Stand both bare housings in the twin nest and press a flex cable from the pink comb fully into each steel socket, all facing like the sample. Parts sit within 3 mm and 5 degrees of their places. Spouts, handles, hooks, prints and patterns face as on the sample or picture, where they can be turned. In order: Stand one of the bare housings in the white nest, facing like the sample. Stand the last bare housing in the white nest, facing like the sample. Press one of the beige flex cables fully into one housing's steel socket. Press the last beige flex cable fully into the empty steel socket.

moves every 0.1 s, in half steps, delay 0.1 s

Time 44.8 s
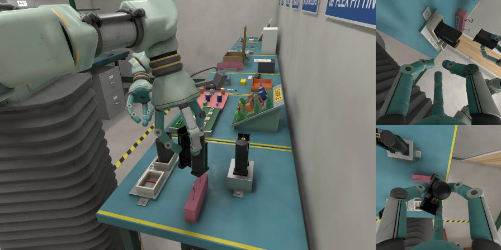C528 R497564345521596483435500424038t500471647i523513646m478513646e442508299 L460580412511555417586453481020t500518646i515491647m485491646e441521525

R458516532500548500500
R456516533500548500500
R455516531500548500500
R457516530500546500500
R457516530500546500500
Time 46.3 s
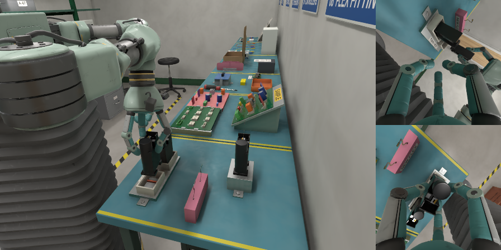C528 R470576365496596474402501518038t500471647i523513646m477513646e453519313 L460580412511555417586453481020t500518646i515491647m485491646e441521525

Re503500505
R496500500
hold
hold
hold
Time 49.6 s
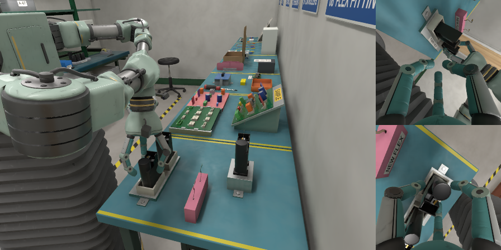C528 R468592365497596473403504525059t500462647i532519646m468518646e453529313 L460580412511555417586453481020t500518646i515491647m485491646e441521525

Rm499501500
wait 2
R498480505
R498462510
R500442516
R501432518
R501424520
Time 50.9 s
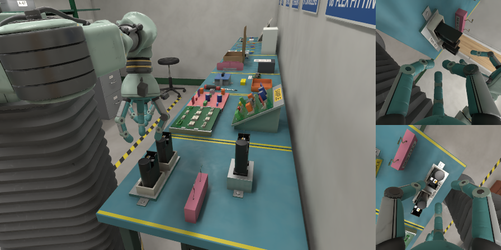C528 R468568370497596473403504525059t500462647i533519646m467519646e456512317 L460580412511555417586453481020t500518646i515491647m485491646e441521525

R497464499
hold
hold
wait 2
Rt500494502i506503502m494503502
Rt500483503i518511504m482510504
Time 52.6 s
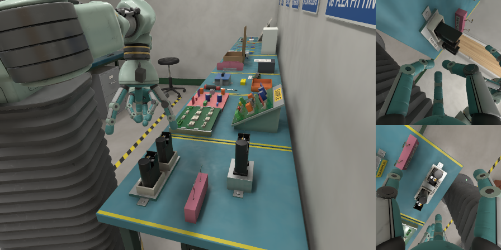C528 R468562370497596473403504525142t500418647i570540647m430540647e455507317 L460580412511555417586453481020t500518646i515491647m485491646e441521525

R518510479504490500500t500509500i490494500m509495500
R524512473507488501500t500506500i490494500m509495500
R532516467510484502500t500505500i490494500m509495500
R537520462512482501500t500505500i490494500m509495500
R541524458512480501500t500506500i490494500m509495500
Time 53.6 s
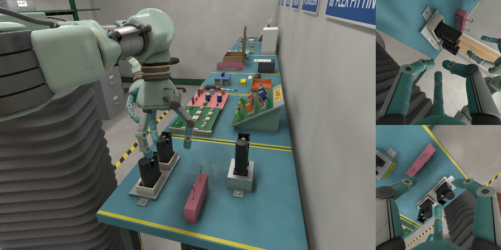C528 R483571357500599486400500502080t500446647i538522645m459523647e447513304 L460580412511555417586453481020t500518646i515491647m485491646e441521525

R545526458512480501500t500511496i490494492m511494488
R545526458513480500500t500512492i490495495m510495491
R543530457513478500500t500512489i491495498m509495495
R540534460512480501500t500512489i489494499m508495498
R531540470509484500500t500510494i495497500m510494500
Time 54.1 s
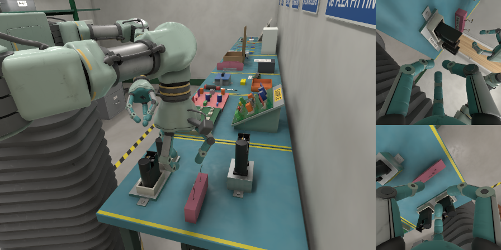C528 R493577347500600495401500486044t500463639i522513633m476514633e443517299 L460580412511555417586453481020t500518646i515491647m485491646e441521525

R521546480504490500500t500507497i496497500m504497500
R510544490503494501500t500505499i497498500m504498500
R503542496t500505500m503498500
R498536501t500504500
R496532502t500507500
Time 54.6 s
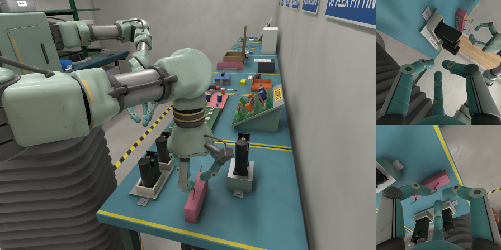C528 R498587343499600500402499478024t500475633i514508633m484509633e443522299 L460580412511555417586453481020t500518646i515491647m485491646e441521525

R498520501
Rt500505500
Rt500501499i498499498m503499498
Rt500502498i495497497m505497497
Rt500501500i500501500m500501500
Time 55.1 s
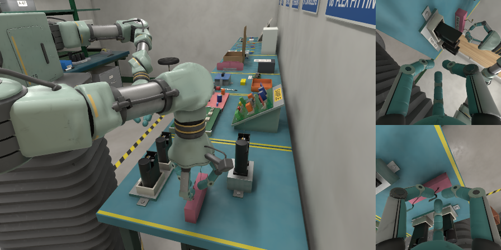C528 R498592343500600500402500478016t500483632i513508632m486508632e443525299 L460580412511555417586453481020t500518646i515491647m485491646e441521525

Ri502501501m498501501
hold
hold
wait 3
R496500502
R496508502
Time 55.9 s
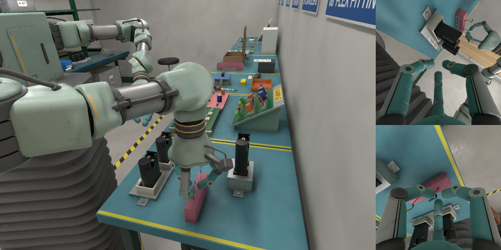C528 R498592343500600500402500478016t500484632i514508632m486508632e443525299 L460580412511555417586453481020t500518646i515491647m485491646e441521525

R496520502
R498524501
R498522501
hold
hold
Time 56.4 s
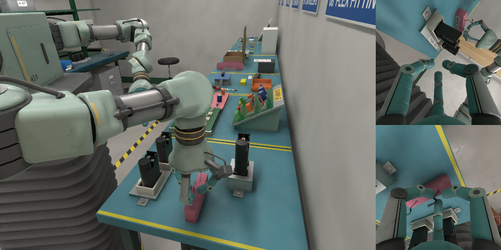C528 R498596343499600500402499478016t500484632i514508632m486508632e443527300 L460580412511555417586453481020t500518646i515491647m485491646e441521525

R498498501
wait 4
R496502502
R496508502
R496512502
R498510501
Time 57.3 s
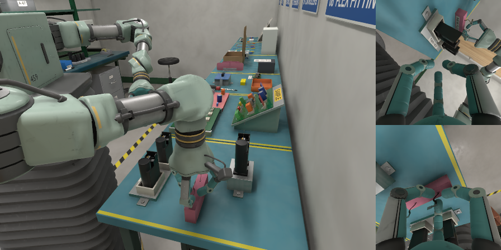C528 R498598343500600500402500478016t500484632i514508632m486508632e443528300 L460580412511555417586453481020t500518646i515491647m485491646e441521525

R498506501
hold
hold
Rt500504500i497498500m503498500
Rt500505500i496498500m504498500
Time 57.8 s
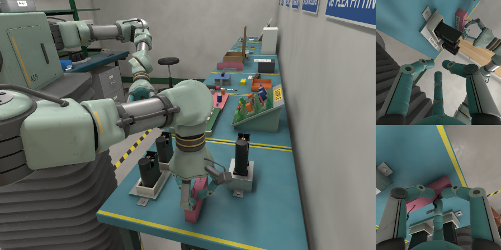C528 R498599343500600500402500478016t500484632i514508632m486508632e443529300 L460580412511555417586453481020t500518646i515491647m485491646e441521525

Rt500505500m504498500
Rt500504500i496498500m504498500
Rt500504500i496498500m504498500
Rt500504500i496498500m504498500
Rt500505500i496498500m504497500
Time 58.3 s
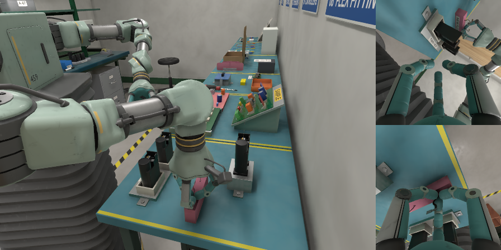C528 R498599343500600500402500478003t500491632i509505632m492505632e443529300 L460580412511555417586453481020t500518646i515491647m485491646e441521525

Rt500500499i498499500m500499500
Rt500501498i498498498m503498497
hold
Rt500503499i497498498
hold
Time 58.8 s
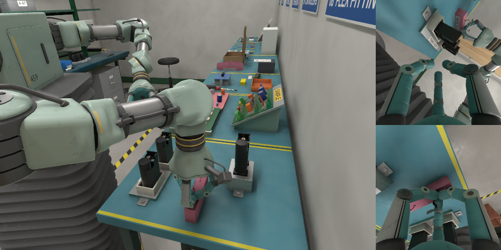C528 R498599343500600500402500478000t500492632i507504633m493504632e443529300 L460580412511555417586453481020t500518646i515491647m485491646e441521525

hold
R496488502
R496482502
R498476501
R498476501
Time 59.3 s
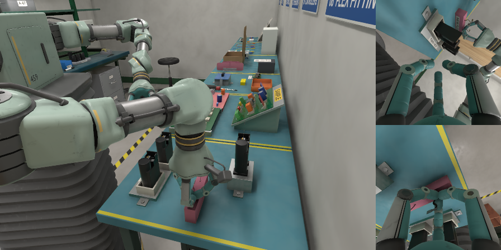C528 R498598343500600500402500478000t500492633i507504633m493504632e443528300 L460580412511555417586453481020t500518646i515491647m485491646e441521525

R498476501
R498478501
hold
hold
hold
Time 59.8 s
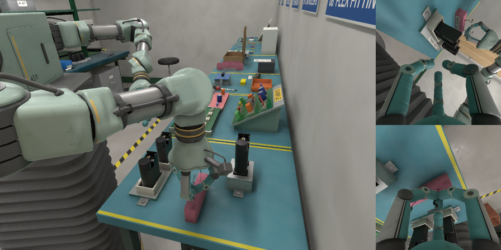C528 R498594343500600500402500478000t500492633i507504633m493504632e443526300 L460580412511555417586453481020t500518646i515491647m485491646e441521525

hold
R496478502
R496456502
R493424504
R485410510
R461418530
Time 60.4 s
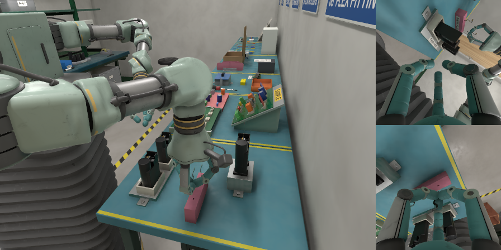C528 R498588343500600500402500478000t500492633i507504633m493504632e443523299 L460580412511555417586453481020t500518646i515491647m485491646e441521525

R437442552
R417470569500500500500
R409486576
R408496574
R415498570
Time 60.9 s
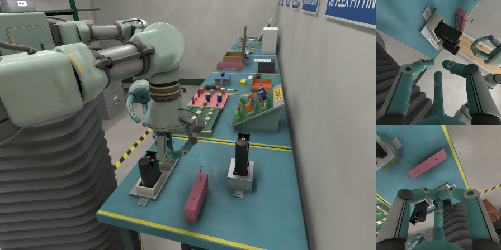C528 R485577354500600500402500478000t500492633i507504633m493504632e442518298 L460580412511555417586453481020t500518646i515491647m485491646e441521525

R431502557t500503498m502498499
R447506544
R467512527
R479516516
R489512506
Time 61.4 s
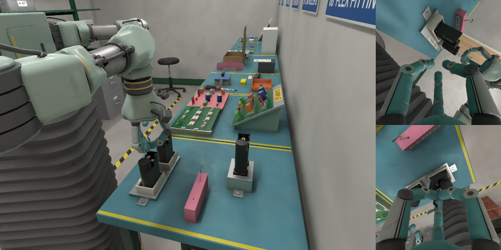C528 R471578366500600500402500478000t500492633i507504633m493504633e444520301 L460580412511555417586453481020t500518646i515491647m485491646e441521525

hold
hold
hold
R498498501
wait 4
R499500498
R500504496
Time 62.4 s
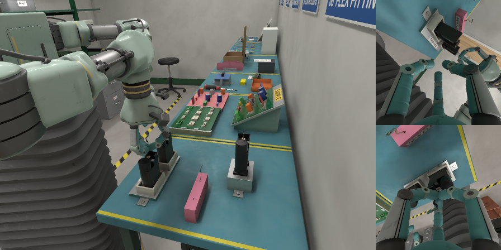C528 R470580366500600500402500478000t500492633i507504633m493504633e444521301 L460580412511555417586453481020t500518646i515491647m485491646e441521525

R500506496
R499506498
R500506500
R498504501
R498502501
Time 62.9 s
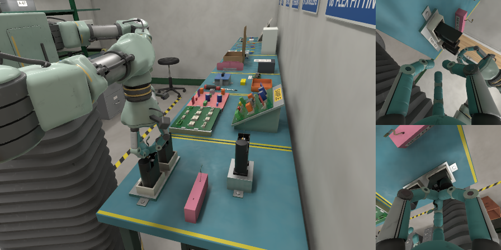C528 R470581366500600500402500478000t500492633i507504633m493504633e444522301 L460580412511555417586453481020t500518646i515491647m485491646e441521525

hold
hold
hold
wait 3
R498502501t500507495i492496494m507496496
R498504501t500512490i486492487m514492489
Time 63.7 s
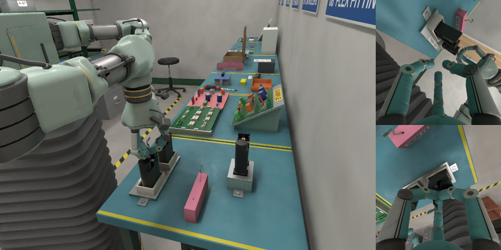C528 R470582366500600500402500478000t500492633i507504633m493504633e444523301 L460580412511555417586453481020t500518646i515491647m485491646e441521525

R496508502t500516486i480489480m519489482
R496508502t500515488
R496510502
R497514499i481489482
R497512499
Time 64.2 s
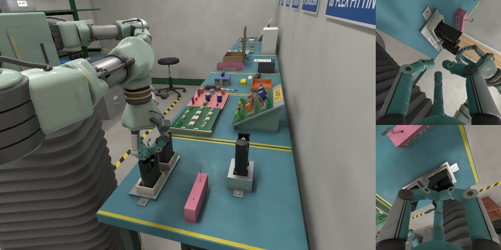C528 R470583366500600500402500478000t500494632i506504632m495504632e444523301 L460580412511555417586453481020t500518646i515491647m485491646e441521525

R497512499
hold
hold
hold
hold
hold
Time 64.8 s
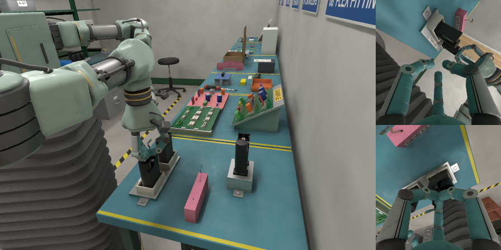C528 R470584366500600500402500478000t500494632i506504632m494504632e444524301 L460580412511555417586453481020t500518646i515491647m485491646e441521525

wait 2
R497504499
R497500499t500511491i485491487m514491488
R497498499t500504497i494497496m505497496
Rt500499500i501500500m499500500
R497498499t500498500i502501500m498501500
Rt500496500i503502500m497502500
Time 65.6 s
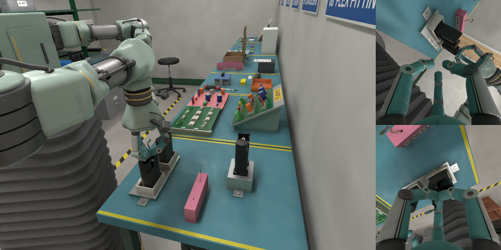C528 R470584366500600500402500478000t500493632i506504632m494504632e444524301 L460580412511555417586453481020t500518646i515491647m485491646e441521525

Rt500496500i504502500m497502500
Rt500493500i505503500m494503500
hold
Ri503502501m496502501
hold
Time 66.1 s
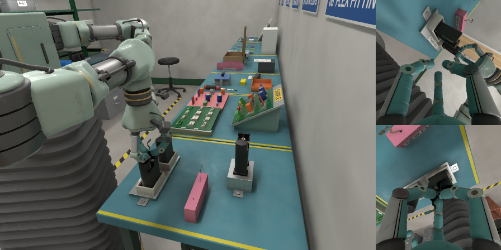C528 R470584366500600500402500478013t500485632i512507632m488507632e444524301 L460580412511555417586453481020t500518646i515491647m485491646e441521525

hold
R498494501
R498490501
R498488501
R498488501
hold
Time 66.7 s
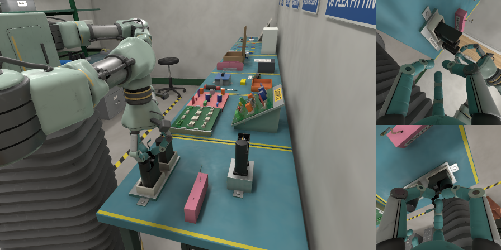C528 R470583366500600500402500478016t500484632i513508633m486508633e444523301 L460580412511555417586453481020t500518646i515491647m485491646e441521525

hold
hold
R497476499
R497454499
R498428501
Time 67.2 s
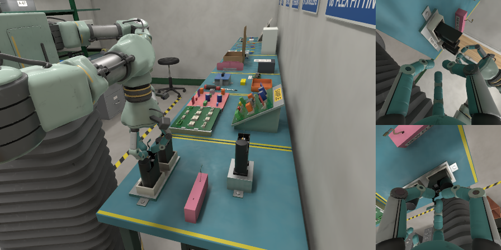C528 R470580366500600500402500478016t500484632i513508633m486508633e444522301 L460580412511555417586453481020t500518646i515491647m485491646e441521525

R503422501
R535442493
R570474483
R600512476
R610534473
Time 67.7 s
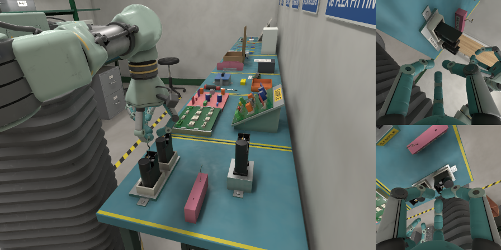C528 R478569364500600500402500478016t500484632i513508633m486508633e445514301 L460579412511555417586453481020t500518646i515491647m485491646e441521525

R610548473
R602556475
R583568481
R559578487
R530578493
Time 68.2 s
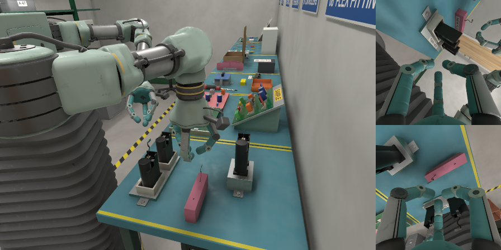C528 R500581359499600500402499478016t500484632i513508633m486508633e450518308 L460580412511555417586453481020t500518646i515491647m485491646e441521525

R510570497
R500558500
R497546499
R498528501
hold
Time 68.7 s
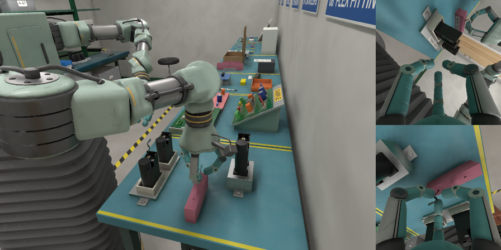C528 R503596358500600500402500478016t500484632i513508633m486508633e451527311 L460580412511555417586453481020t500518646i515491647m485491646e441521525

hold
R497498499
hold
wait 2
R496502502
R496508500
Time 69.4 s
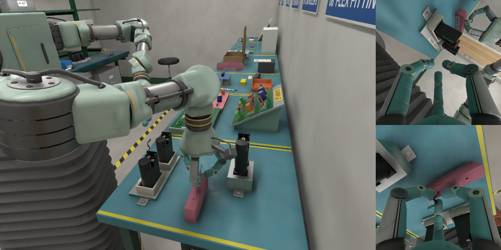C528 R503597358500600500402500478016t500484632i513508633m486508633e451528311 L460580412511555417586453481020t500518646i515491647m485491646e441521525

R496512500
R496510500
R496506500
hold
hold
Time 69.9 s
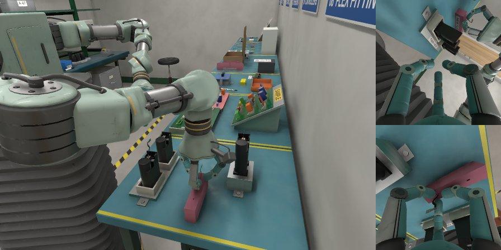C528 R502599358500600500402500478016t500484632i513508633m486508633e451530311 L460580412511555417586453481020t500518646i515491647m485491646e441521525

Rt500504501i496498500m504498500
Rt500505501i496497500m504497500
Rt500505500i495497500m504497500
Rt500505500i495497500m504497500
Rt500505500i495497500m505498500
Rt500505500i495497500m505498500
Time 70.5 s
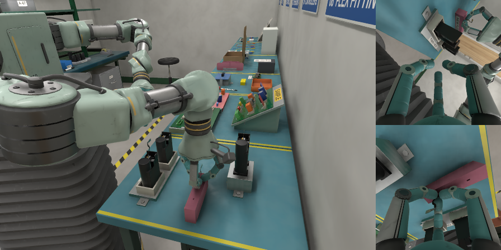C528 R502599358500600500402500478004t500490633i508505633m490505633e451530311 L460580412511555417586453481020t500518646i515491647m485491646e441521525

Rt500500499m503499500
Rt500502498i497498497m503498497
R498498501
hold
hold
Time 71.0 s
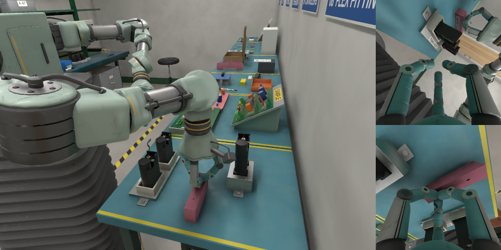C528 R502599358500600500402500478000t500492633i506503633m493504633e451530311 L460580412511555417586453481020t500518646i515491647m485491646e441521525

R498490501
R498482501
R498476501
R498474501
R496476500
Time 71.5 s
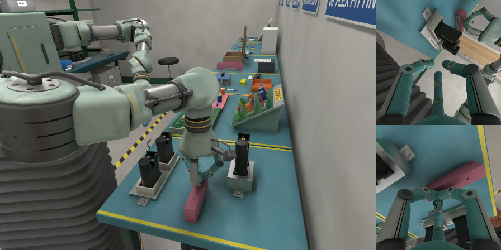C528 R503597358500600500402500478000t500493632i506503633m493504633e451529311 L460580412511555417586453481020t500518646i515491647m485491646e441521525

R497478499
R497486499i497498498
R498492501m503498498
hold
hold
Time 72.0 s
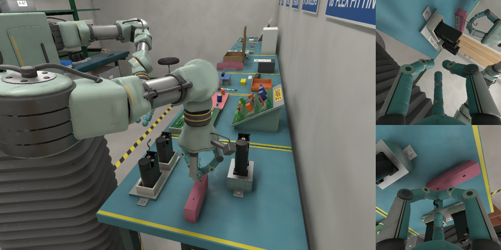C528 R503594358500600500402500478000t500493632i506503633m493504633e451527310 L460580412511555417586453481020t500518646i515491647m485491646e441521525

R498476501
R496452502
R493420508
R484404520
R462418548
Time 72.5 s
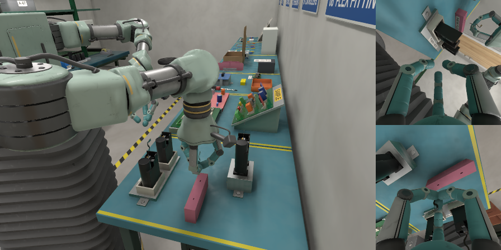C528 R502588358500600500402500478000t500492632i506503633m493504633e451523310 L460580412511555417586453481020t500518646i515491647m485491646e441521525

R442446574e514486522 Le503498496
R427476596 Le505492493
R423490602
R423498602
R425500597
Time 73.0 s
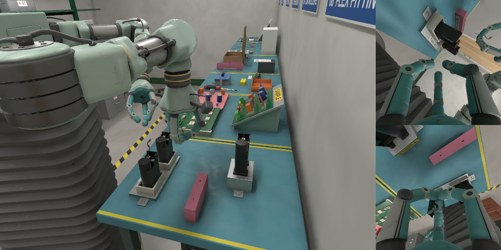C528 R491576374500600500402500478000t500492633i506503633m493504633e454519314 L460580412511555417586453481020t500518646i515491647m485491646e441520525

R437502581
R449504561
R469510539
R482516521
R493514508
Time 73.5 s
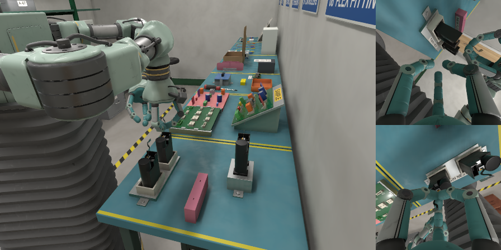C528 R479578391500600500402500478000t500492633i506503633m493504633e459521323 L460580412511555417586453481020t500518646i515491647m485491646e441520525

hold
R497500499
hold
hold
hold
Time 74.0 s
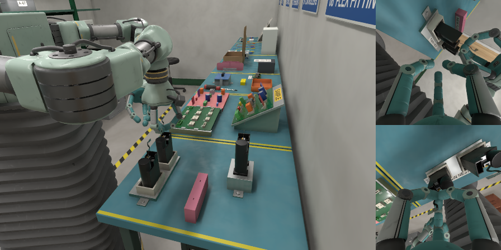C528 R478580392500600500402500478000t500492633i506503633m493504633e459523324 L460580412511555417586453481020t500518646i515491647m485491646e441520525

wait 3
R502500495
R504504491
R502508492
R500508496
R499506498
R497504499
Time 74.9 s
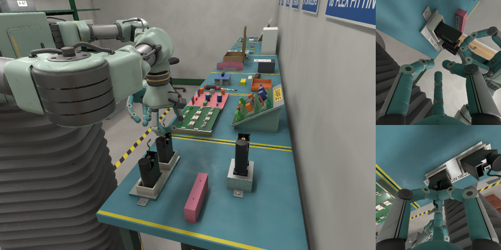C528 R479581391500600500402500478000t500492633i506503633m493504633e458524323 L460580412511555417586453481020t500518646i515491647m485491646e441520525

hold
R496500500
R494500501
hold
hold
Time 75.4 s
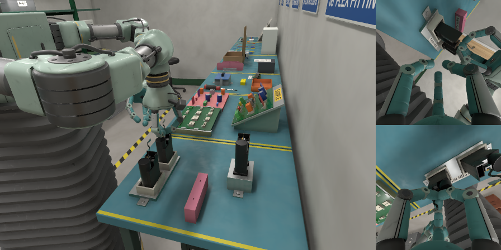C528 R478582391500600500402500478000t500492632i506503633m493504633e458524323 L460580412511555417586453481020t500518646i515491647m485491646e441520525

hold
hold
hold
hold
R498500501t500505497i493497495m506496495
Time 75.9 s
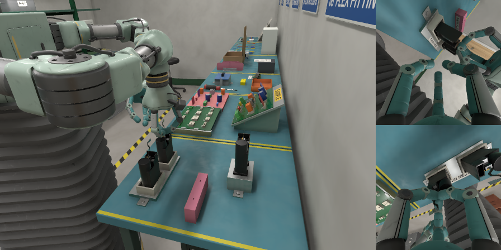C528 R478582391500600500402500478000t500492632i506503633m493504633e458524323 L460580412511555417586453481020t500518646i515491647m485491646e441520525

R496504502t500508494i489494490m511493491
R496508502t500511492i485492487m514491488
R496510502i485491487m515491487
R498510501t500512491i484490485m516491486
R498512501t500513490i483489483m517490484
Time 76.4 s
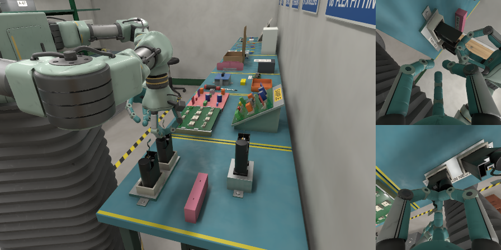C528 R478583391500600500402500478000t500493632i505504632m494504632e458525324 L460579412511555417586453481020t500518646i515491647m485491646e441520525

R497512499t500515489i481488481m519489482
R497512499t500514489
hold
hold
hold
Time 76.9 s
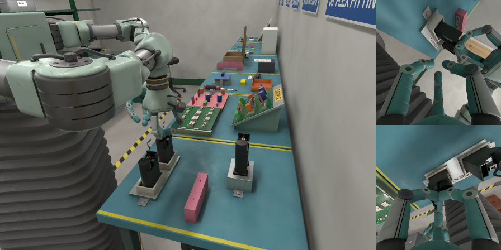C528 R478584391500600500402500478000t500494631i505504632m494504632e458526324 L460579412511555417586453481020t500518646i515491647m485491646e441520524

hold
hold
hold
hold
R497504499
R497498499t500511492i485490487m515491487
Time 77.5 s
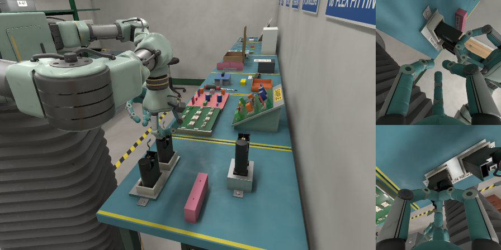C528 R478584391500600500402500478000t500494631i505504632m494504632e458526324 L460580412511555417586453481020t500518646i515491647m485491646e441520524

Rt500504497i494496496m506497496
R497498499t500499500i501500500m499500500
Rt500498500i502501500m498501500
Rt500496500i503502500m497502500
Rt500496500i504502500m496502500
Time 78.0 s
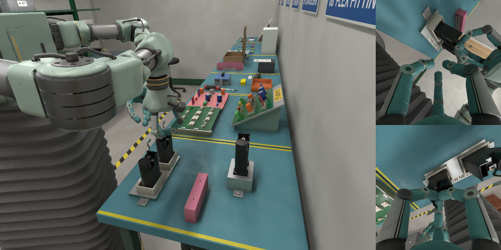C528 R478584391500600500402500478001t500492632i507504632m492505632e458525324 L460580412511555417586453481020t500518646i515491647m485491646e441520524

Rt500493500i506503500m494503500
hold
Rt500497501
Rt500499501
R497496499i501501501m500500501
R497492499i501500500
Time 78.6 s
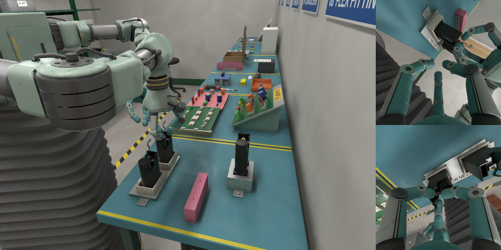C528 R478584391500600500402500478015t500484632i513508632m486508632e458525324 L460580412511555417586453481020t500518646i515491647m485491646e441520525

R497490499
R497488499
R497490499
R498492501
hold
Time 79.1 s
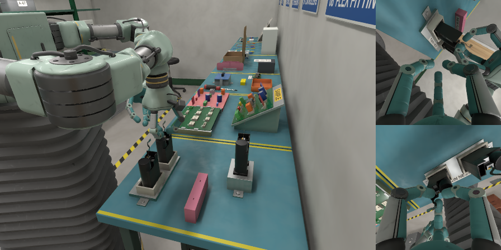C528 R478582391500600500402500478015t500484633i514508632m486508633e458524324 L460580412511555417586453481020t500518646i515491647m485491646e441520525

hold
hold
R499482498 L499488512t500505500i504498500m496498500
R499464498t500496500i504502500m496502500 L504478525t500513500i511493500m489494500
R498446496t500487501i511506500m489506500 L509470538t500514500i513493500m488493500
